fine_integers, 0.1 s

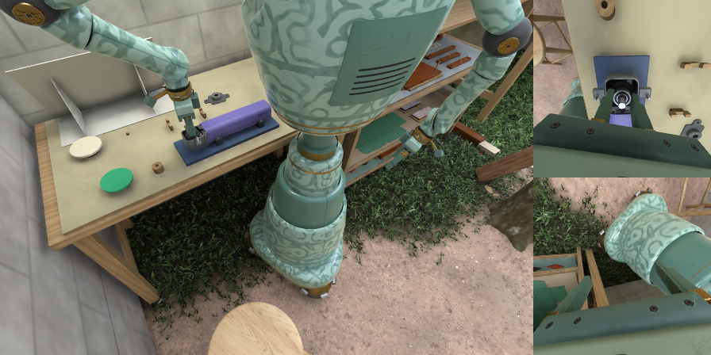R -23 -343 643, 11 44 -89, -53 78 32, 110. L 169 359 861, 0 0 -100, 100 -4 0, 28. Base. Camera -528 354 1408, 60 -21 -77, -34 -94 -1
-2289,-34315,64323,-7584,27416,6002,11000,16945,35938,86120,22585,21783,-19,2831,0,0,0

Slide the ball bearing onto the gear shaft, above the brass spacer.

-2314,-34341,64365,-7586,27418,5999,11000,16952,35940,86193,22587,21783,-24,4331,1,0,2
